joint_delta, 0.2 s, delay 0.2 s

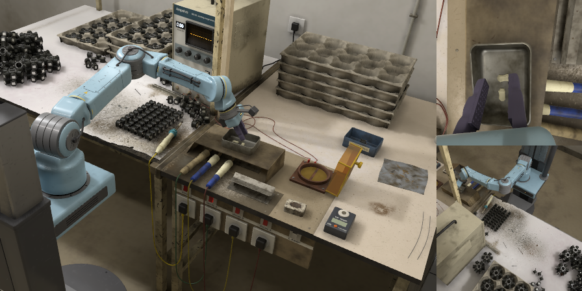R joints -10 79 -87 100 71 65 145, 524 -388 121, 13 -50 -86, -97 -26 0, 29. Torso joints 477. Camera -741 -957 1023, 73 38 -57, 50 -87 6

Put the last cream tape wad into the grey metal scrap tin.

R442431436579445510460540
